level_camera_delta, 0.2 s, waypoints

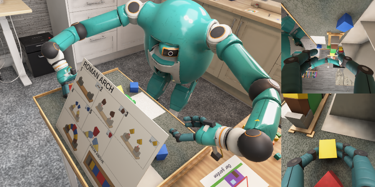R -218 606 678, 53 77 -35, -56 0 -83, 37, tips 0 -28 146, 12 26 147, -12 26 147. L 171 493 438, -52 53 67, -79 0 -61, 52, tips 0 35 145, 12 -34 146, -12 -34 146. Base. Camera 648, 5 64 77, 100 -8 0

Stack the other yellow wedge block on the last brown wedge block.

R500500500500500500483t500517495i500488497m500487497 L500500500500500499499t500500500i500500500m500500500 B500500500
